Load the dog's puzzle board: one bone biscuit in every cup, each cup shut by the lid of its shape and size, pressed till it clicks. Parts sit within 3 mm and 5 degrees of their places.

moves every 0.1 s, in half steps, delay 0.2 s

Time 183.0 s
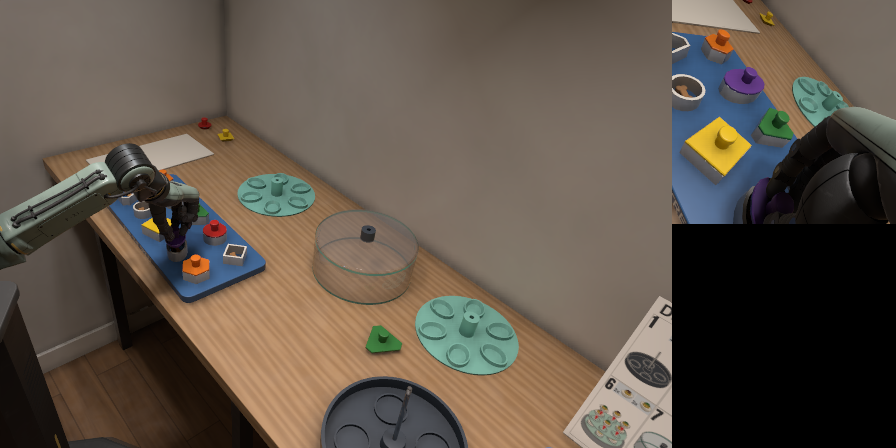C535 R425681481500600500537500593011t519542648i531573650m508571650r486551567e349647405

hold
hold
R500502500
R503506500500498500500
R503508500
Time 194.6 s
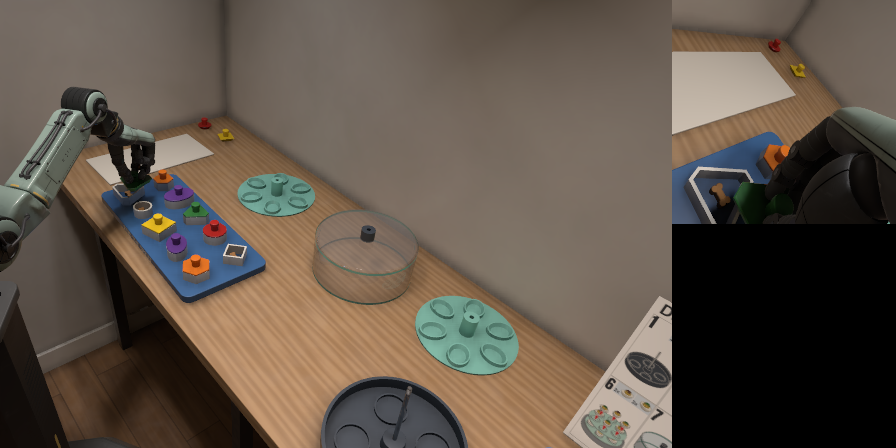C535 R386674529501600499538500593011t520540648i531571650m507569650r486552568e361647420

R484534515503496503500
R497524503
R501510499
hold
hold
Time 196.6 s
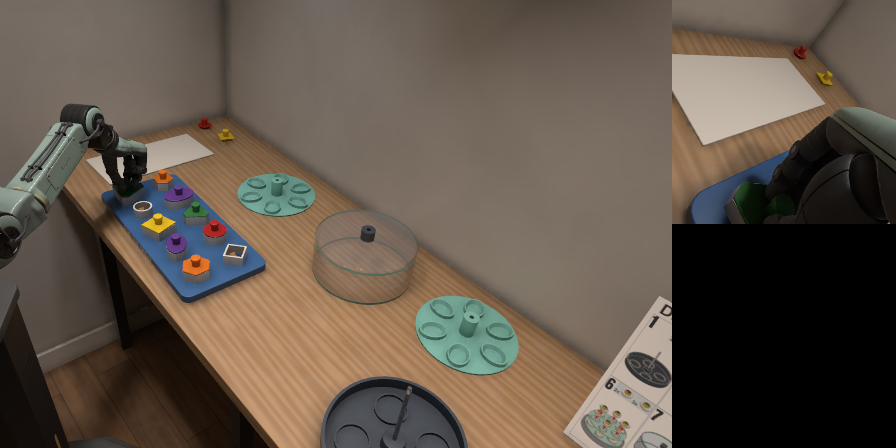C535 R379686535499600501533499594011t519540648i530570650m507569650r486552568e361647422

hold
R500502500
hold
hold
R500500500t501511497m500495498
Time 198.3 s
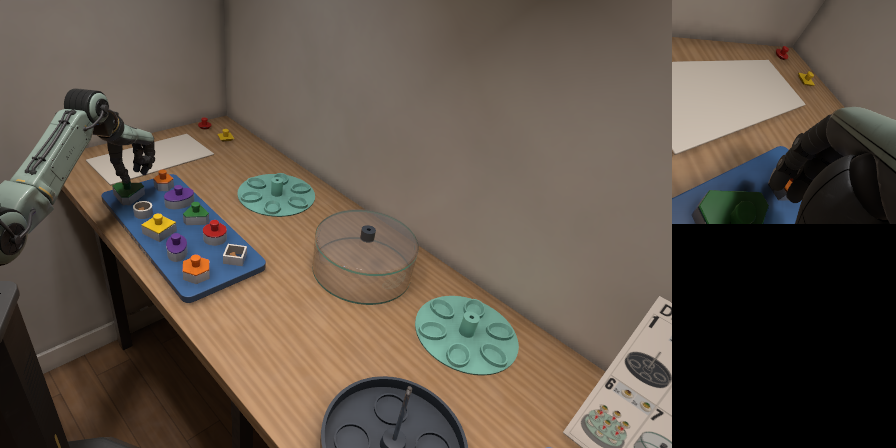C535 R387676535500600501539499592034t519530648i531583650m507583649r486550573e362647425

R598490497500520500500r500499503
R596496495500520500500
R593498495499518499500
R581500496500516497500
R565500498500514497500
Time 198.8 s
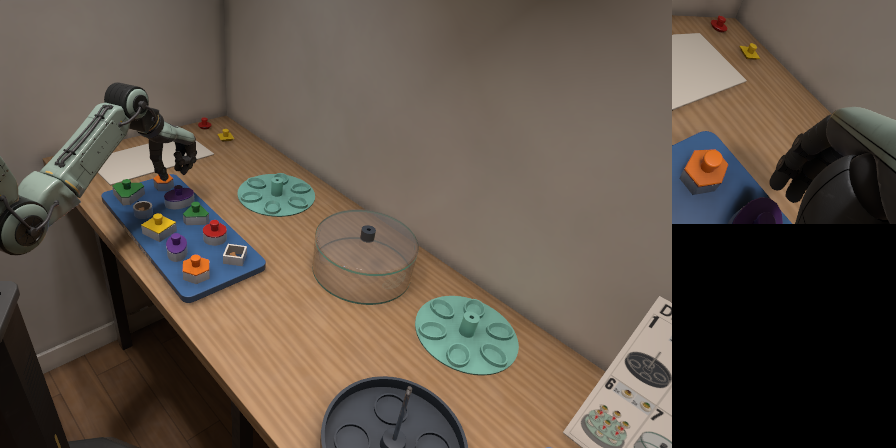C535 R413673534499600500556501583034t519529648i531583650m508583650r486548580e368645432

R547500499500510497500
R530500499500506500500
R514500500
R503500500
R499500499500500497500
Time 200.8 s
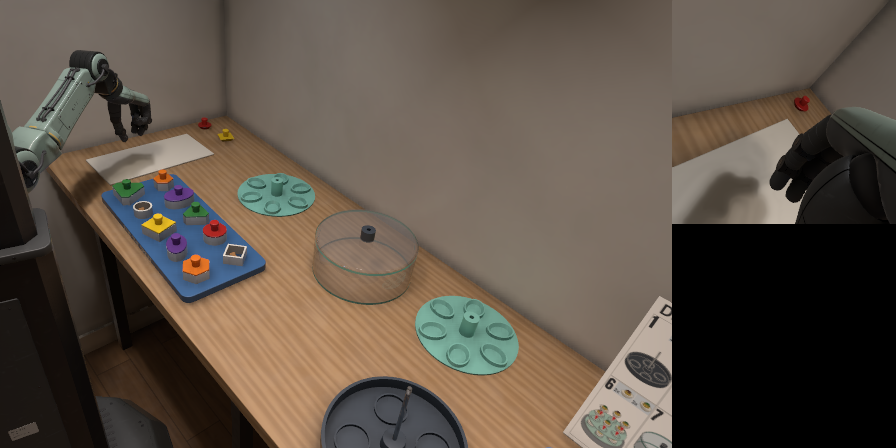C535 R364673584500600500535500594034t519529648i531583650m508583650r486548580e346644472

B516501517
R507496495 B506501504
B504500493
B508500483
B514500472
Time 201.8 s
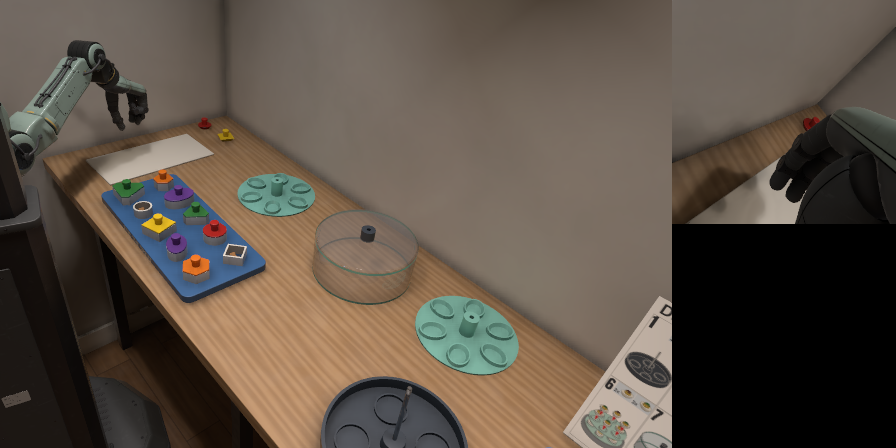C535 R364673600501600500541500591034t519529648i531583650m508583650r486548580e336644490

B531498436
B531498437
B529498442
B526499448
B521499456
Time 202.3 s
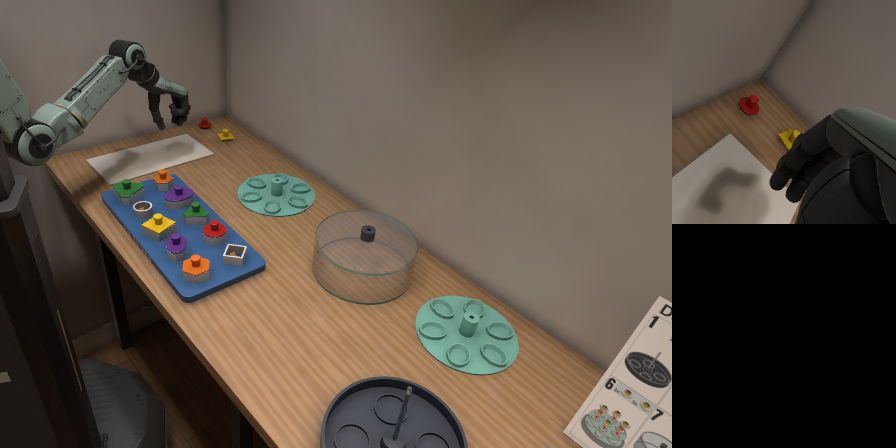C535 R393673605500600500561500579034t519529648i531583650m508583650r486548580e340644505

R499498499 B517499465
B512499476
R497498500 B506500489
R497498500
hold
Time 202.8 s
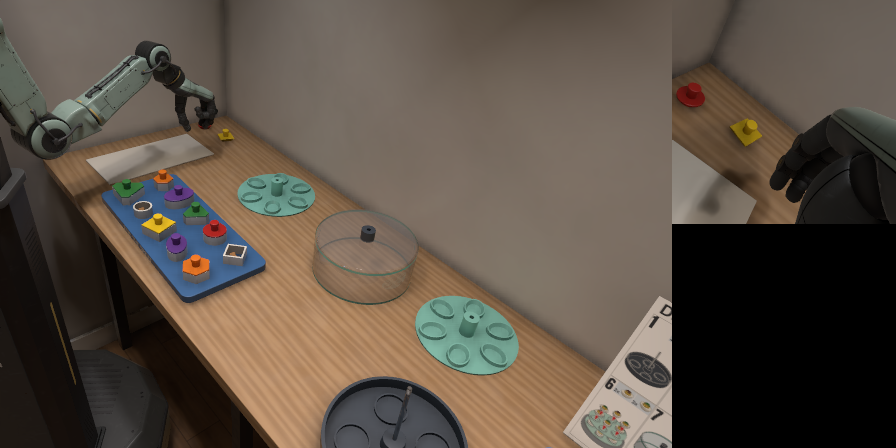C535 R410673605500600500571500570034t519529648i531583650m508583650r486548580e344644514

hold
hold
hold
hold
hold
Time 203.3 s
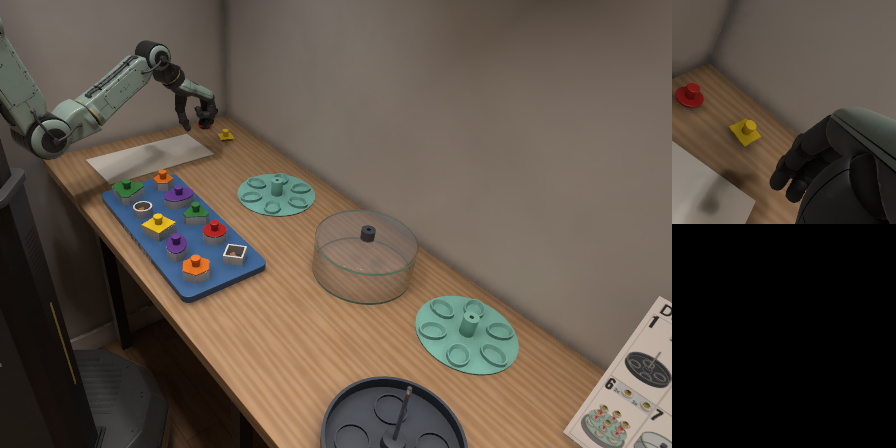C535 R410673605500600500571500570034t519529648i531583650m508583650r486548580e344644514

hold
R506502515500498500500
R512506533500496500500
R521510556500492500500
R530514577500488500500
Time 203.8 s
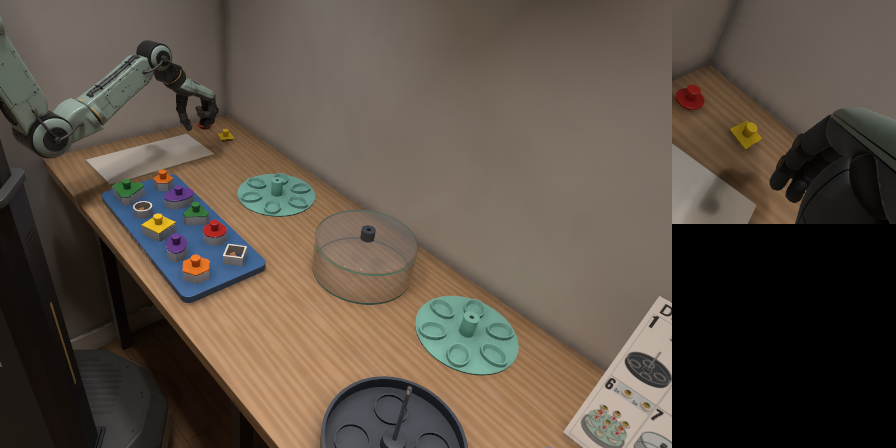C535 R410673607500600500570500571034t519529648i531583650m508583650r486548580e345644515

R536516586500488500500
R536520589501488498500
R534524588503488500500
R531530582503488500500
R526536566503488500500
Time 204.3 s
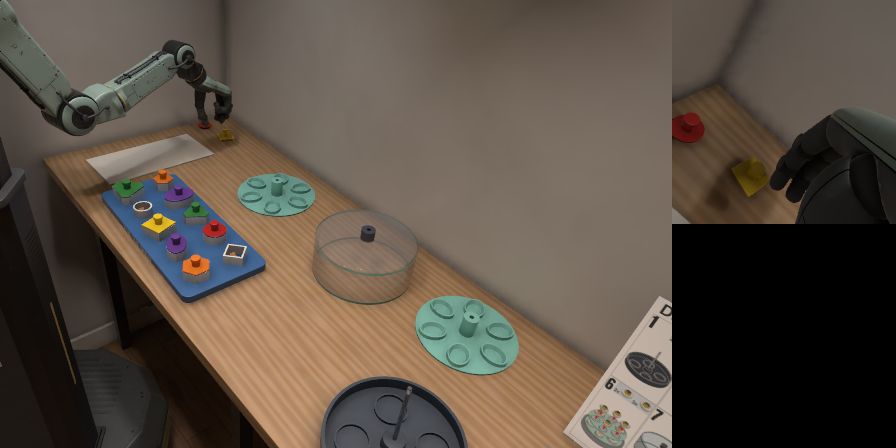C535 R419678629500600499562501578034t519529648i531583650m508583650r486548580e355636531

R519540549503490500500
R511536527
R502528510
R497516500
R498504499501500498500
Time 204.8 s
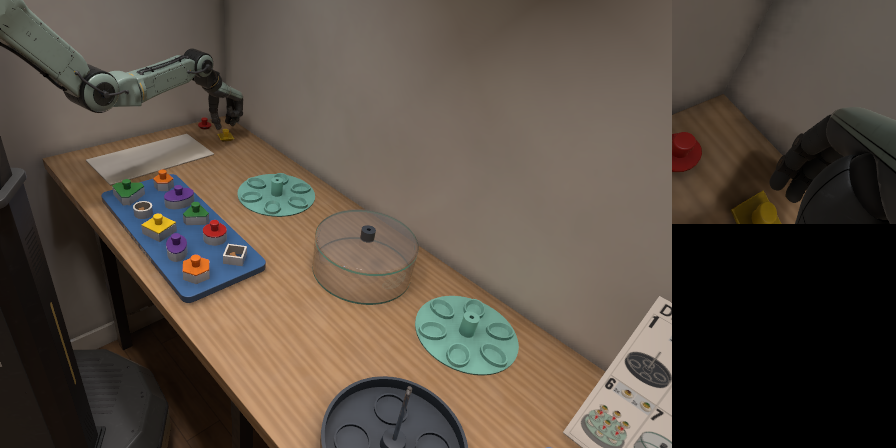C535 R424688643499600499556501583034t519529648i531583650m508583650r486548580e363626544

hold
hold
R502516501i500499500m500499500
R502528504t500503500i500495500m500496500
R500530503m500496500
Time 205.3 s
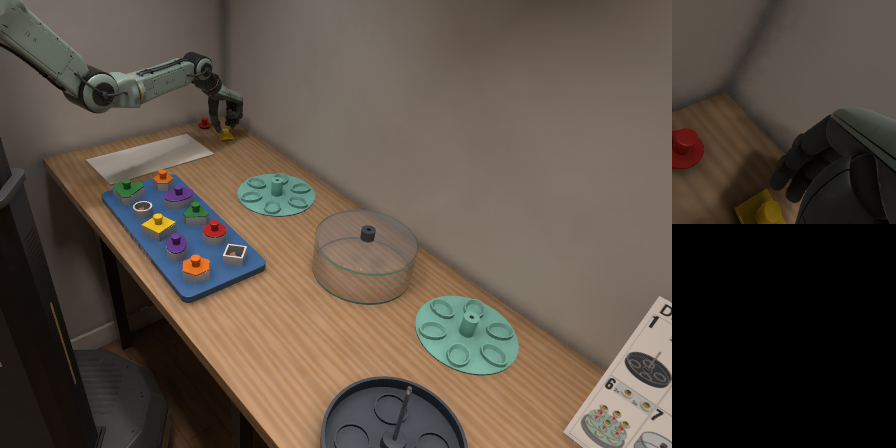C535 R424689643500600500556500583034t519529648i531583650m508583650r486548580e363626544

R500522500t500503500i500495500m500495500
R500512500t500503500i500495500m500495500
Ri500495500m500495500
Rt500503500i500495500m500495500
Rt500503500i500495500m500495500
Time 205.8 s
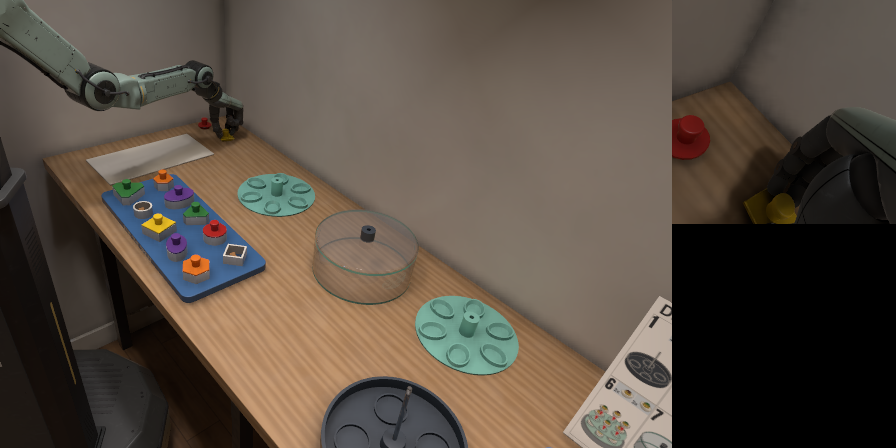C535 R424695643500600500556500583023t519533648i531576650m508576650r486548580e364625545

Rt500503500i500495500m500495500
Rt500503500i500495500m500495500
Rt500499500i500494500m500499500
Ri500494500m500501500
Rt500505499i499498499m499497499
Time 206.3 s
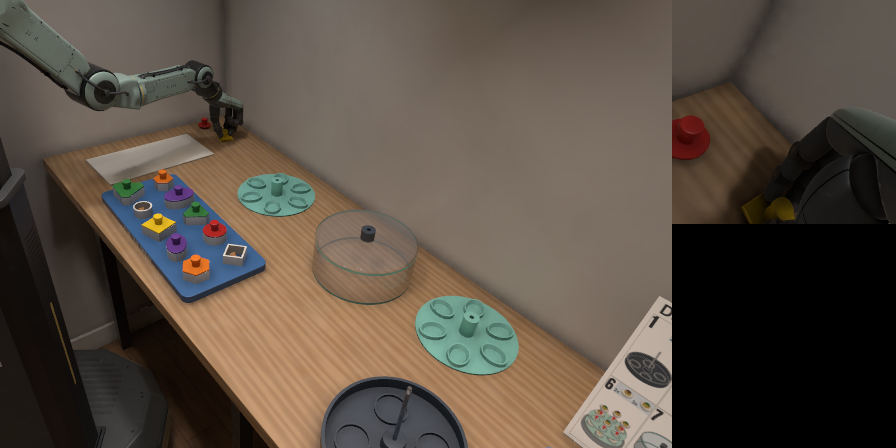C535 R424695643500600500556500583014t520536649i531569650m509570650r486548580e364625545

Rt501513497i499498498m499494498r500500497
Rr500500496
Ri499497498m500496498
Rt501510498i499495498m500495498r500500497
R500500500r500500497
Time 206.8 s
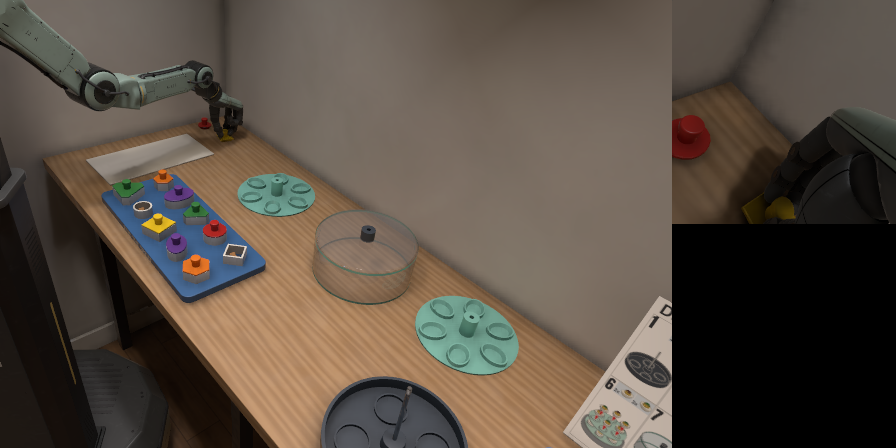C535 R424695643500600500556500583012t519537648i531568650m508568650r486548576e364625545

R500498500i499494499r500500497
R501482498r500501497
R504462493t501511497i499494498m500494497r500501497
R512450466500504500500r500501497
R522450435500508500500t501512497r500501497
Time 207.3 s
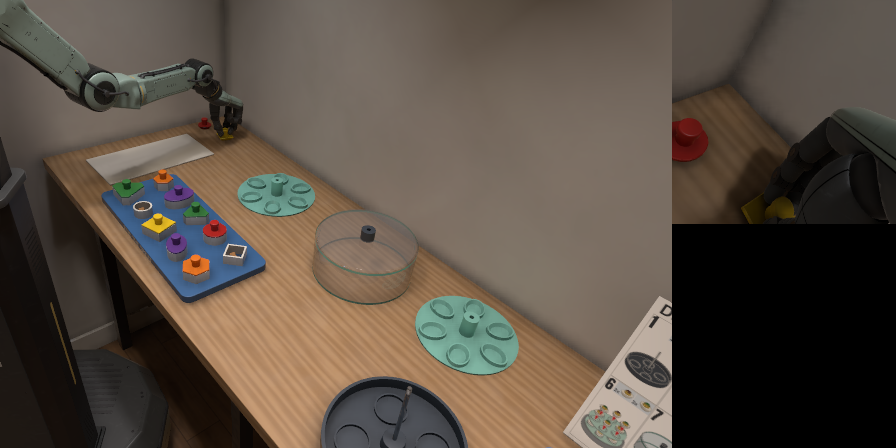C535 R425693643500600500556500583011t519537648i531567650m508568650r486549572e364626544

R530458416500510500500t501513496i498494498m499493497
R532466407499510502500t501514496r500501498
R536476403499510502500r500502499
R536484403499510502500
R533488400497510500500
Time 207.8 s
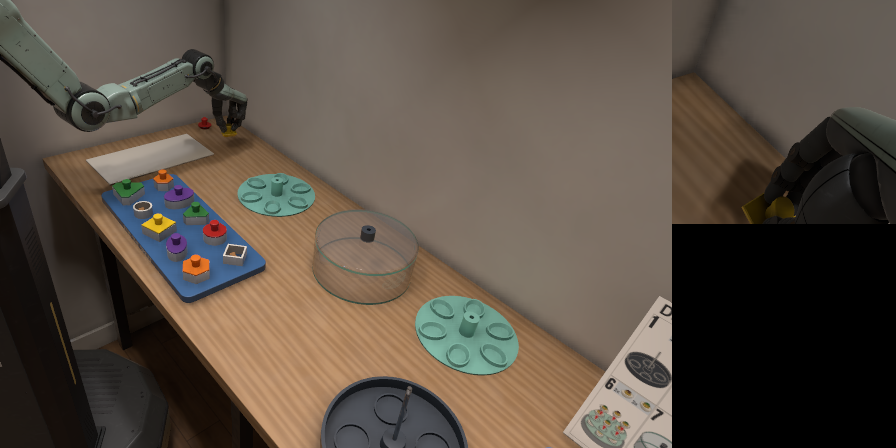C535 R431681623500600501562499578011t520538648i530568650m508568650r486551568e361633532

R532490397497510500500
R532494397499510502500
R531496399499510502500
R530498400498510499500
R530500400498510499500
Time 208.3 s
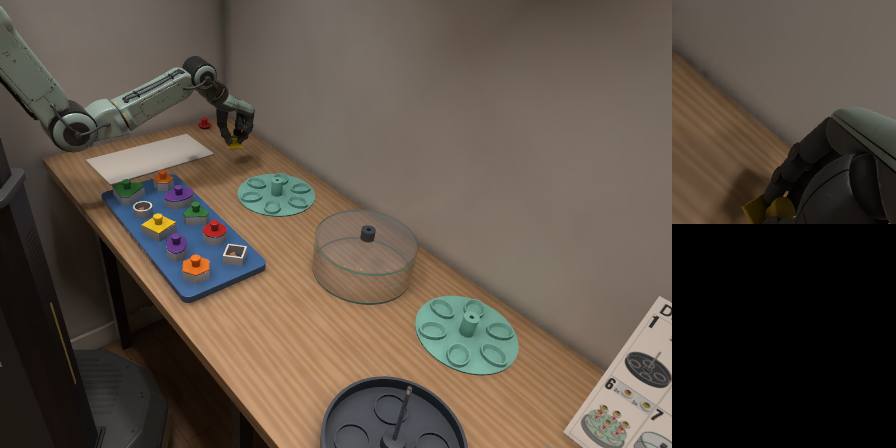C535 R441678596500600501569500572011t520538648i530568650m508568650r486552568e359639518

R527502398499510502500
R525500397499510502500
R524500398497510500500
R521502398497512500500
R521500398498512499500
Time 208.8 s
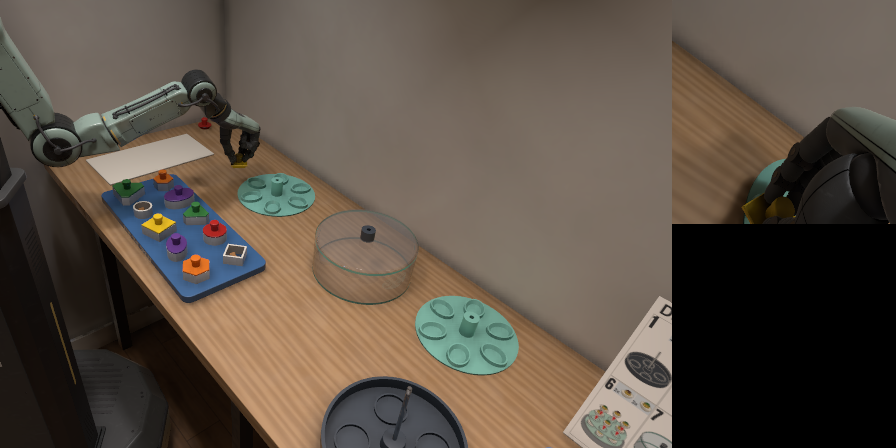C535 R448678568500600501576500565011t520538648i530568650m508568650r486552568e355643506

R520500397498510499500
R517500397500510500500
R514502398499510502500
R514500398497510500500
R514498398497510500500
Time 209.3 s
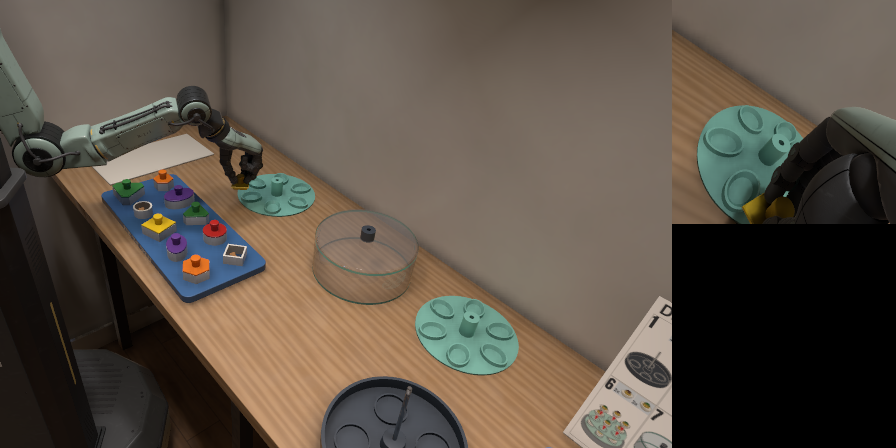C535 R453678539500600501582499557011t520538648i530568650m508568650r486552568e352645498

R512500396499510502500
R511500395500510500500
R510500397498510499500
R508500398497510500500t500513496
R508500398499510502500
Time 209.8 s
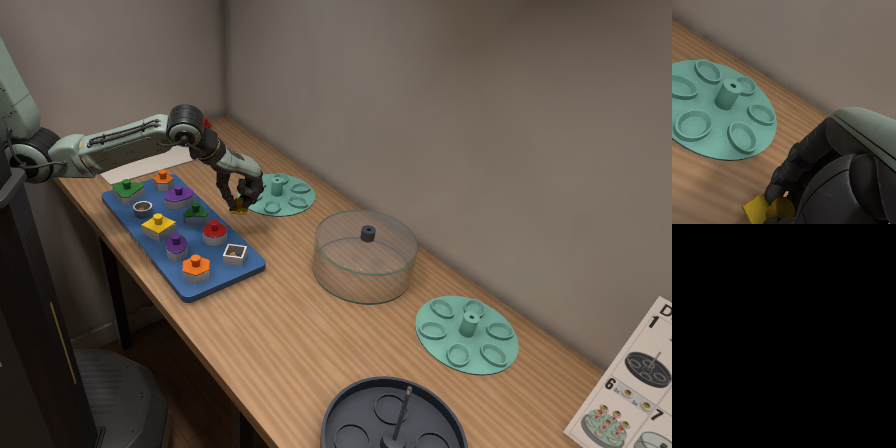C535 R457678511500600501587499549011t520538648i530568650m508568650r486552568e351645492

R508502398499510502500
R507506410498508499500
R506510427498506499500
R503518458497504500500
R500522484
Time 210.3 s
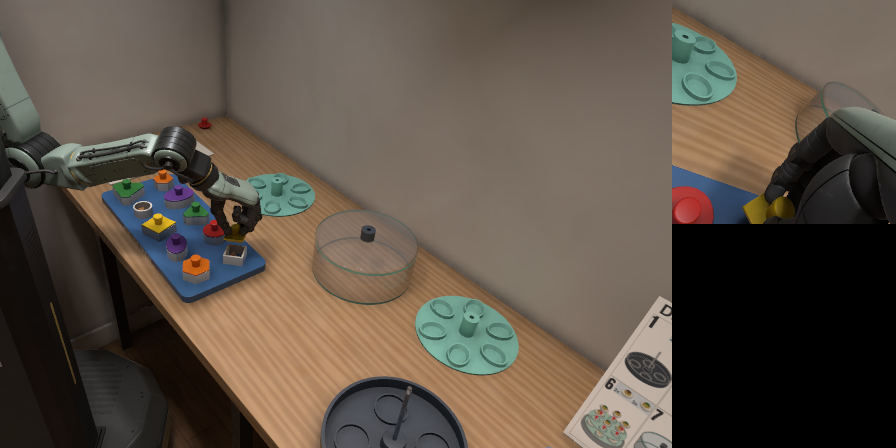C535 R459679484500600501591499542011t519538648i530567650m508568650r486552568e353645486

R500516497
R500506500500502500500
hold
hold
R499500502
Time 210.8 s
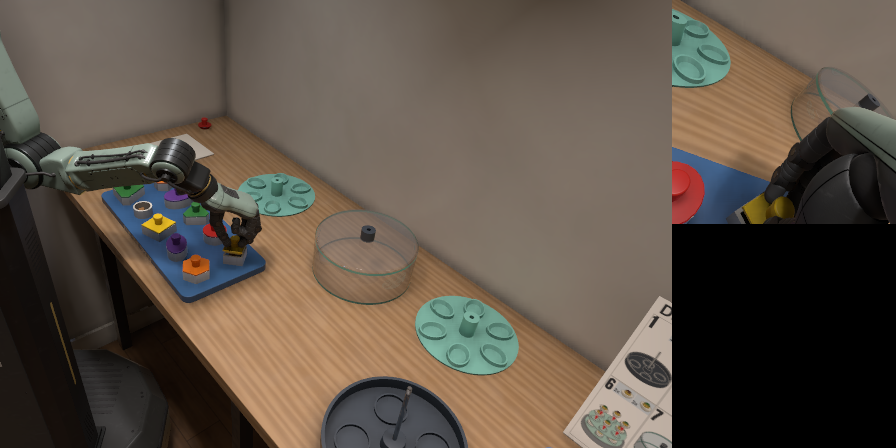C535 R459682480500600500592500540011t519538648i530567650m508568650r486552568e353645485

R497502503
R499506502
R500508500
R500510500500498500500
R500510500
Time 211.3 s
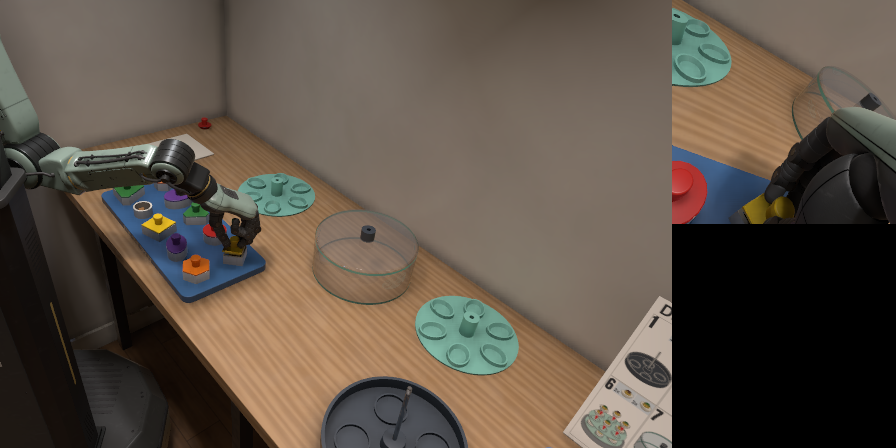C535 R459683481500600500592500540011t519538648i530567650m508568650r486552568e352645485

R498512499
R497512500
R498512499
R498514499
R498520499
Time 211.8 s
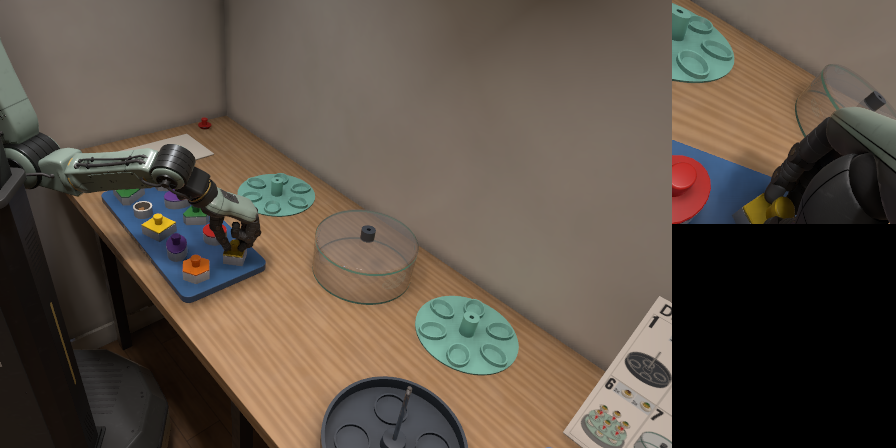C535 R459686481500600500591500541011t519538648i530567650m508568650r486552568e352645485

R497522500
R497528500
R503502500500500500500
R500502500499500502500
hold
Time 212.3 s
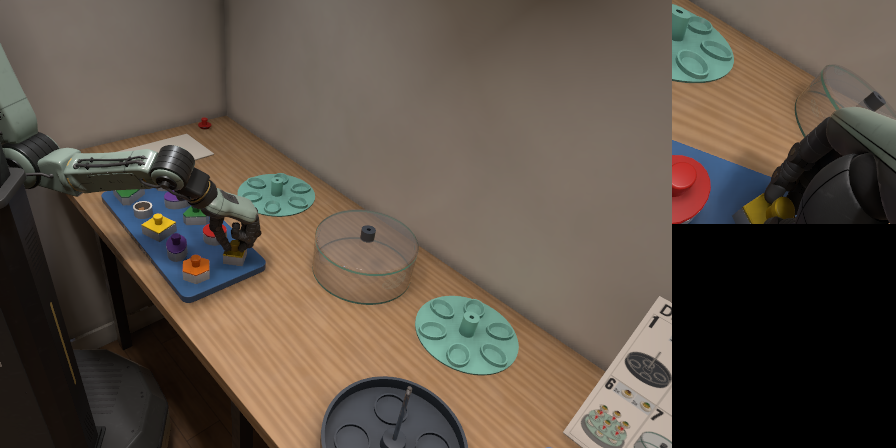C535 R459686481501600500591499541011t519538648i530567650m508568650r486552568e352645485

hold
hold
hold
R498500499t502511497m500495497
Rt501505499i500498499m500498499
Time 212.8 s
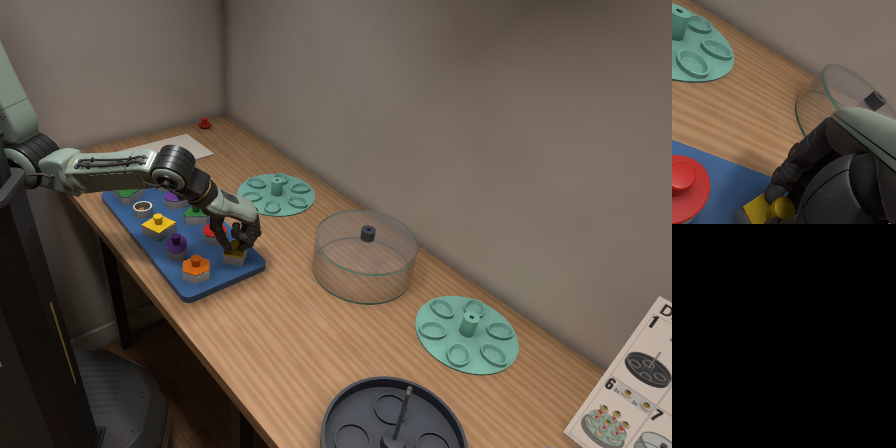C535 R459686481500600500591500541011t519538648i530567650m508568650r486552568e352645485

Rt500499500i500501500m500499500
R497498500m500501500
Rt500499500
R498494499t500499500i500501500m500501500
R498480499t500498500i500502500m500502500
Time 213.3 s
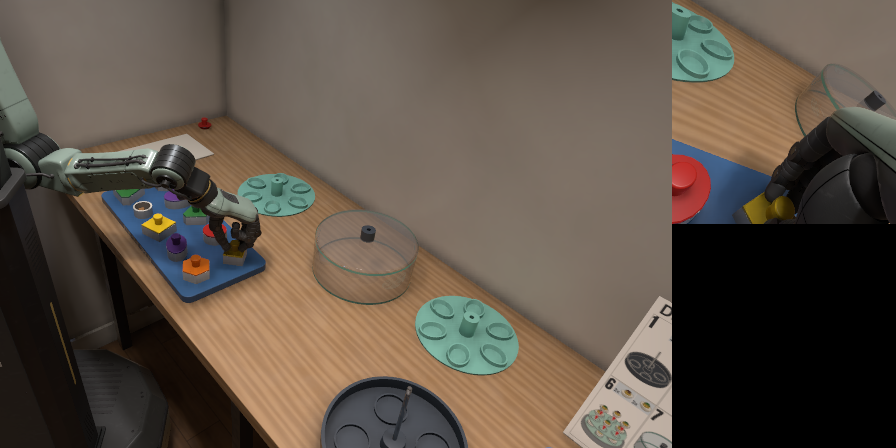C535 R459686481500600500591500541014t519536648i531569650m508570650r486552568e352645485

R498464506t500494500i500507499m500507499r500499502
R489458535500496500500t500491500i500511498m500513498r500498506
R478462568500490500500i500512499m500511499r500499506
R473476589500486500500t500497500i500507500m500505500r500499507
R471488598502486501500i500502501r500499506
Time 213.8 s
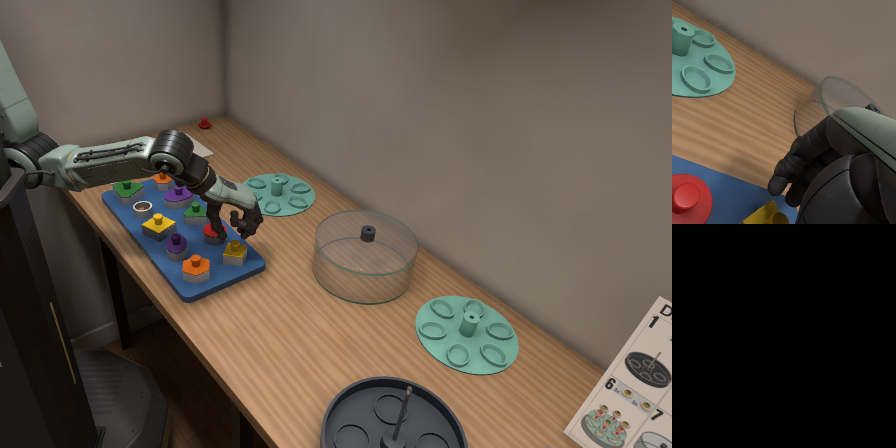C535 R457678486500600500590500543031t519529648i531578649m508581649r486550572e352645486

R469496601502486501500t501502501r500498505
R467500600500488500500
R467502600502488501500
R470500600502486501500t500501500
R470500600503486500500
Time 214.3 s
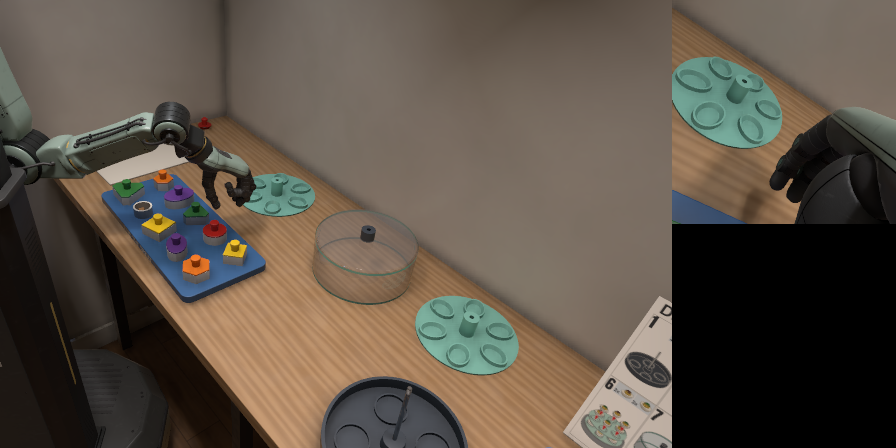C535 R449676513500600499584500554035t520529649i531583650m508583649r486548579e345646491

R470500600503486500500
R467500600502486501500
R469500598500486500500
R470500600501486498500
R470500600503486500500
